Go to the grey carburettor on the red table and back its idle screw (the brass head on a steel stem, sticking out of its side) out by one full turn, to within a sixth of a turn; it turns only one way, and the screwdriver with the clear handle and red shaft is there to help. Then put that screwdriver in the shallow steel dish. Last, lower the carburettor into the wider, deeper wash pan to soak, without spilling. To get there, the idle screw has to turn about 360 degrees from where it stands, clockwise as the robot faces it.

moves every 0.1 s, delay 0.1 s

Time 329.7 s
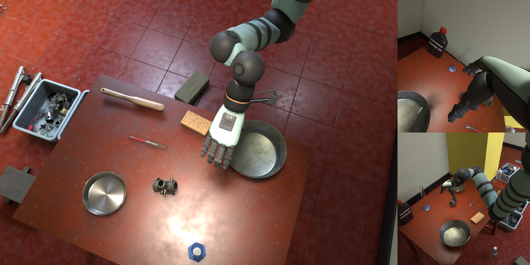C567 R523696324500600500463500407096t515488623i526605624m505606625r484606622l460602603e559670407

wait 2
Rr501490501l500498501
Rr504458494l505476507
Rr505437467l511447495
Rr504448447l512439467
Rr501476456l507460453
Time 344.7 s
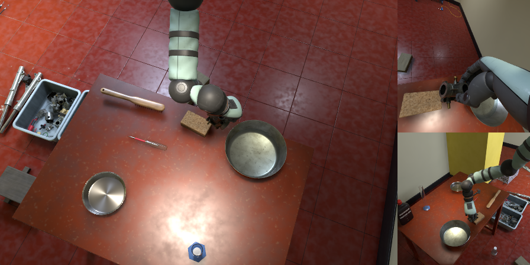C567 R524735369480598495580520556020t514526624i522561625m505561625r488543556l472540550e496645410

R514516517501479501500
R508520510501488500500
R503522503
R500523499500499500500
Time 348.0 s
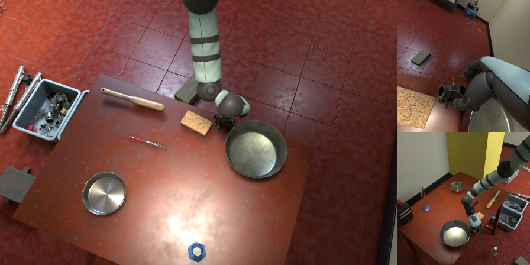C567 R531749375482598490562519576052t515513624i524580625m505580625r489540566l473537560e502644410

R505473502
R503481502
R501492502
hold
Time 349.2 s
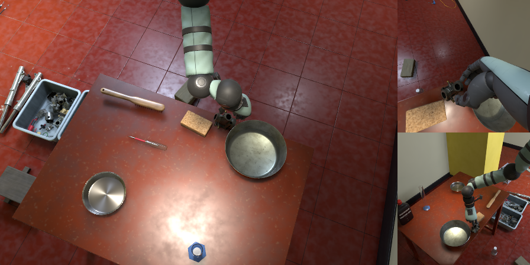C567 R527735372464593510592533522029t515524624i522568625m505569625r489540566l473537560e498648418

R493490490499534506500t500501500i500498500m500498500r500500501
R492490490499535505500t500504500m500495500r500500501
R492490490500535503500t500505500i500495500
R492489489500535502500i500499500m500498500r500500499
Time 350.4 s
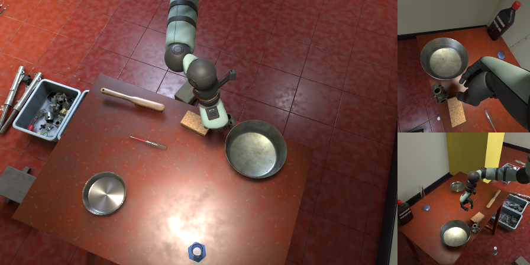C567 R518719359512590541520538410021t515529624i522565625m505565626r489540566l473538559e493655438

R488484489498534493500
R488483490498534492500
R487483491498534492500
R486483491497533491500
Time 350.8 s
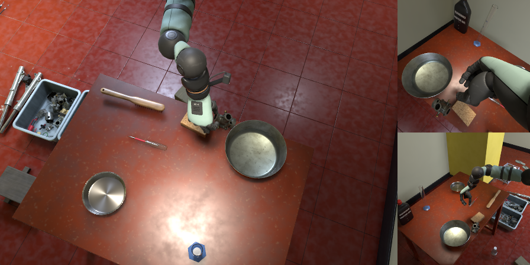C567 R513712353541588525476536410021t515529625i522565625m505565625r489540566l473538559e494656445

R486483492497533490500
R485482492497533489500
R485481492496532488500
R484482494496532487500
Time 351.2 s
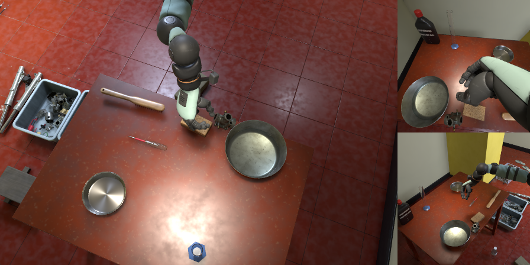C567 R508704348560580495441540430021t515529625i522565625m505565625r489540566l473538559e495656453

R483481494496532487500
R483481495495531486500
R483481495495531485500
R482481497495531485500
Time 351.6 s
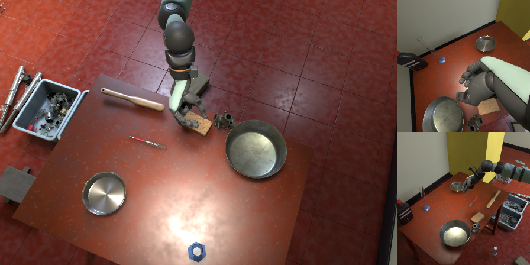C567 R500695345564565459423551461021t515529625i522565625m505565625r489540566l473538559e496656461

R483480497493530484500
R482481499493529483500
R481480499493529483500
R482481500493529482500
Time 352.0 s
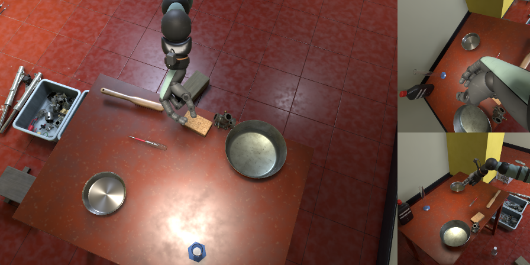C567 R492685342551544427427568490021t515529625i522565625m505565625r489540566l473538559e497656466

R482481501492529482500
R481481501491528482500
R482481502491528481500
R482482504491527480500
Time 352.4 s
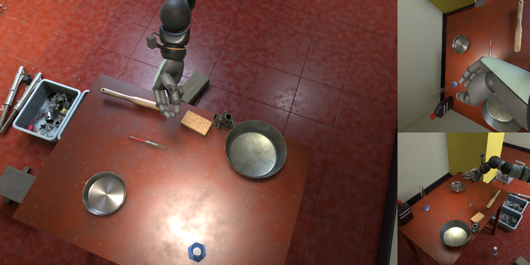C567 R483676342524523405449586508021t515529625i522565625m505565625r489540566l473538559e496655470

R482482504490526480500
R481482504490527480500
R483483504490525481500
R490490503494515488500
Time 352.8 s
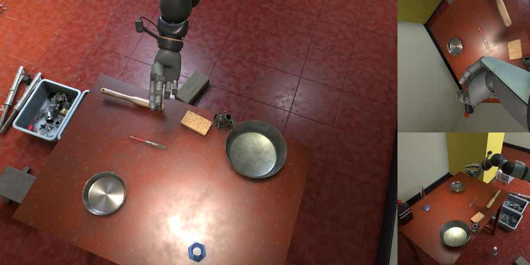C567 R473667344488506401482598508021t515529625i522565625m505565625r489540566l473538559e495655470

hold
R500499499500501500500
hold
hold
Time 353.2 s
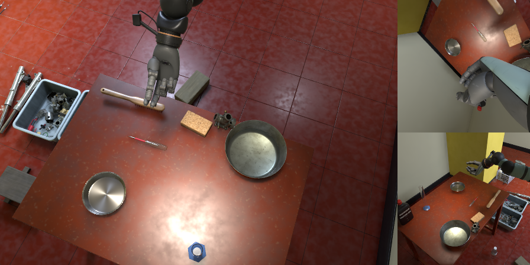C567 R471665344479504402489599506021t515529625i522565625m505565625r489540566l473538559e495655469

B499501500
B495503500
B486507500
B476512500
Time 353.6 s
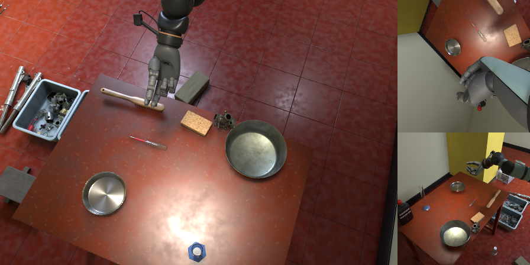C567 R472665345479504402489599506021t515529625i522565625m505565625r489540566l473538559e497655471

B467516500
B459520501
B452524501
B446527500
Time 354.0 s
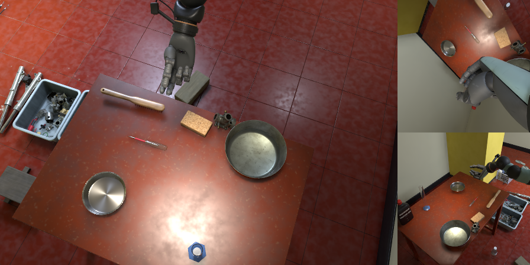C567 R485665357480504402489599506021t515529625i522565625m505565625r489540566l473538559e511655484

B443528500
B442528501
B442528501
B444528500
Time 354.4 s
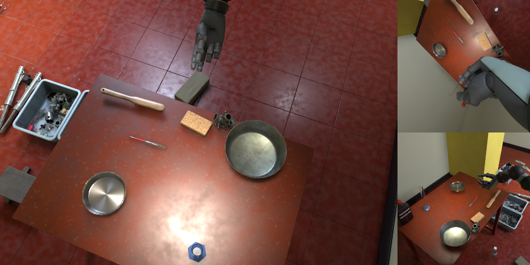C567 R506665376480504402489599506021t515529625i522565625m505565625r489540566l473538559e532655504

B448526500
B453523500
B459520500
B467516500
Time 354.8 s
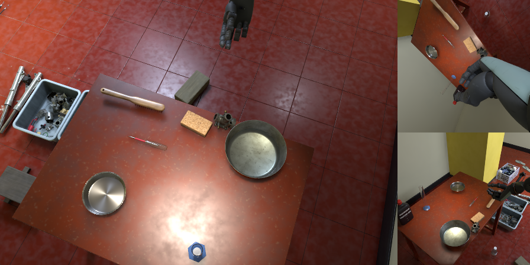C567 R525665394480504402489599506021t515529625i522565625m505565625r489540566l473538559e549655520

B477511501
B487507501
R499500499
hold
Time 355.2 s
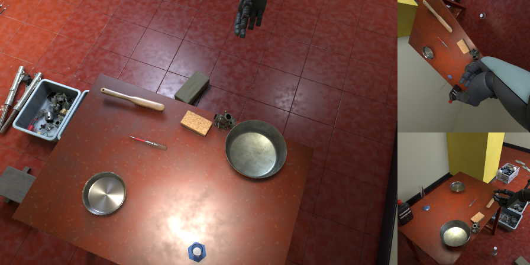C567 R533665400480504402489599506021t515529625i522565625m505565625r489540566l473538559e555655525

hold
hold
hold
hold
R500502500
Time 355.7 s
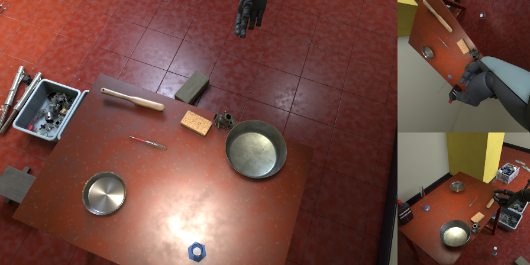C567 R532665400480504402489599506021t515529625i522565625m505565625r489540566l473538559e555655525

R500506500e500506500
R500509500e500511500
R500512500e500514499
R500514500e500515500
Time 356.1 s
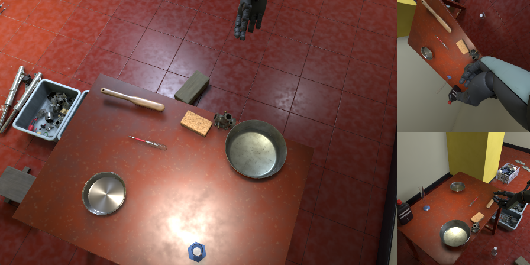C567 R532669400480504402489599506021t515529625i522565625m505565625r489540566l473538559e555659525

R500518500e500518500
R500521500e500520501
R500524500e500520501
R500525500e500520502
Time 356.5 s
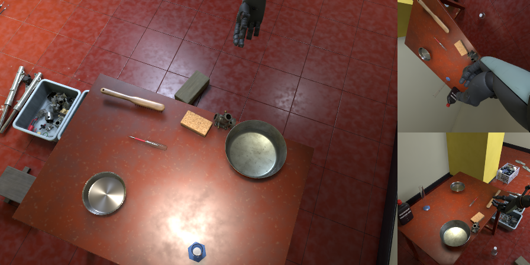C567 R532679400480504402489599506021t515529625i522565625m505565625r489540566l473538559e555668525

R500523500e500520501
R500521500e500520501
R500519500e500520500
R500520500e500520500
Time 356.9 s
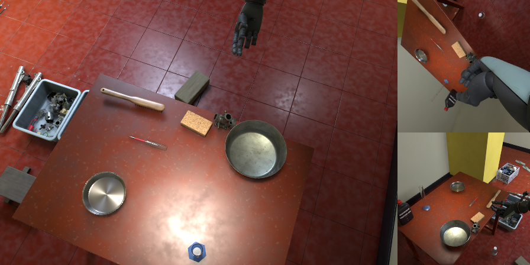C567 R532688400480504402489599506021t515529625i522565625m505565625r489540566l473538559e555676525

R500520500e500520500
R500519500e500520500
R500520500e500520500
R500519500e500520500
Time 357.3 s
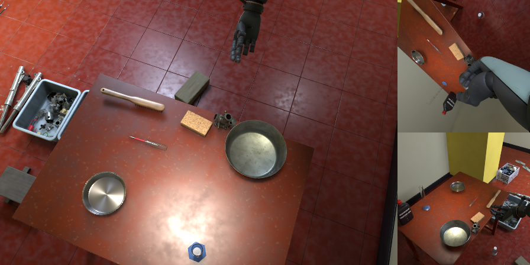C567 R532697400480504402489599506021t515529625i522565625m505565625r489540566l473538559e555685525

R500519500e500520500
R500520500e500520500
R500520500e500520500
R500520500e500520500
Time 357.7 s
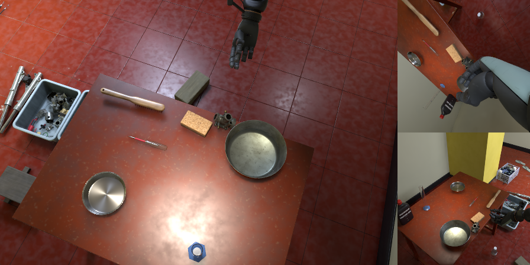C567 R532706400480504402489599506021t515529625i522565625m505565625r489540566l473538559e555694525

R500519500e500520500
R500519500e500520500
R500521500e500520501
R500521500e500520501
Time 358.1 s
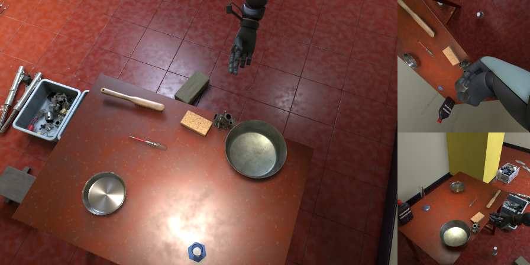C567 R532715400480504402489599506021t515529625i522565625m505565625r489540566l473538559e555703525

R500520501e500520500
R500519500e500520500
R500519500e500520499
R500520500e500520500
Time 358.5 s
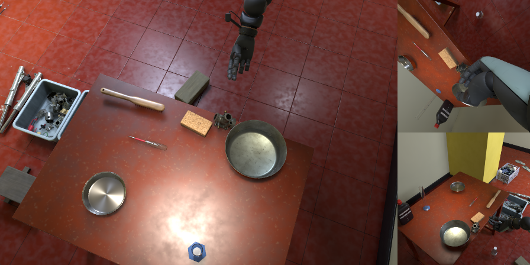C567 R532724400480504402489599506021t515529625i522565625m505565625r489540566l473538559e555712526

R500520500e500520500
R500520500e500520500
R500519500e500520500
R500520500e500520500
